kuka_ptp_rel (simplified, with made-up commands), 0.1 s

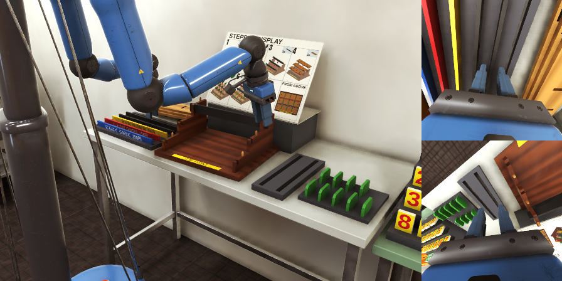R joints 10 7 107 2 -100 -8, 514 -282 213, 24 -1 -97, 2 100 0, 30. L joints 22 2 86 0 -88 -92, 423 351 58, 0 0 -100, 94 33 0, 26. Torso joints 845. Base. Camera -240 -1192 636, 49 78 -39, 85 -53 0

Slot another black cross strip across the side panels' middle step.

L: PTP_REL {A1 0.03, A2 0.26, A3 -1.72, A4 0.01, A5 1.46, A6 -0.02}
